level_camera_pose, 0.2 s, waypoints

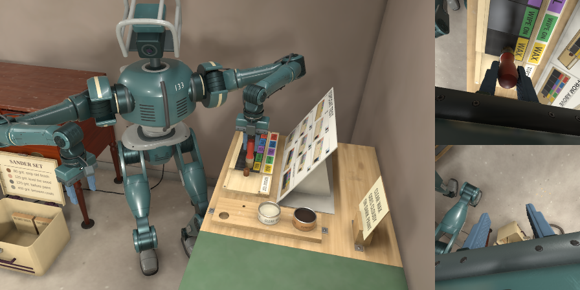R -404 732 815, -1 100 0, -52 0 -86, 60. L 125 722 1058, 0 100 0, 97 0 -23, 29. Base. Camera 845, 0 56 83, 100 -1 0
R399683454499600500448500414060 L531681514500600500597500477029 B500500500

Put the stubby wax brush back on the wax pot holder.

L532678514500600500597500477000
